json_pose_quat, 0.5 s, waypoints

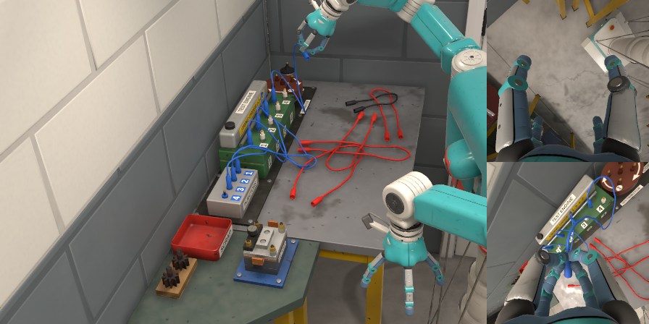R 482 -434 1152, 55 -16 -82, -78 27 -57, 6, tips 0 -5 120, 7 0 121, 0 14 122, -14 0 122. L 328 346 984, 0 -1 -100, -1 -100 1, 126, tips 0 73 123, 73 0 123, 0 -73 123, -73 0 123. Base. Camera 528 1243 1881, 8 -83 -55, -100 -4 -9
{"right": {"position": [0.482, -0.434, 1.152], "rotation": [0.183, -0.558, 0.774, -0.235], "gripper": 0.006, "thumb": [0.000, -0.005, 0.120], "index": [0.007, 0.000, 0.121], "middle": [0.000, 0.014, 0.122], "ring": [-0.014, 0.000, 0.122]}, "left": {"position": [0.328, 0.346, 0.984], "rotation": [0.003, 1.000, -0.003, -0.002], "gripper": 0.126, "thumb": [0.000, 0.073, 0.123], "index": [0.073, 0.000, 0.123], "middle": [0.000, -0.073, 0.123], "ring": [-0.073, 0.000, 0.123]}, "base": [0.000, 0.000, 0.000]}

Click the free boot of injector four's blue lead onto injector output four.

{"right": {"position": [0.482, -0.433, 1.151], "gripper": 0.000, "thumb": [0.000, 0.011, 0.108], "index": [-0.019, 0.000, 0.100], "middle": [0.000, -0.015, 0.101], "ring": [0.014, 0.000, 0.102]}}
